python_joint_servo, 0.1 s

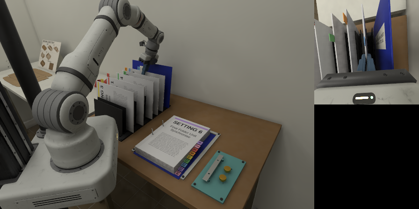R joints -59 52 68 24 68 98, 323 610 199, -38 12 -92, 72 66 -21, 4. Torso joints 583. Base. Camera 280 -510 609, 8 87 -49, 99 -14 -8
arm.servo_j([-1.035, 0.916, 1.182, 0.427, 1.179, 1.708])
arm.gripper.move(0.004)
torso.move(0.583)
base.move(0.000, 0.000, 0.000)

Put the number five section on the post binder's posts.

arm.servo_j([-1.025, 0.889, 1.159, 0.418, 1.229, 1.722])
arm.gripper.move(0.000)
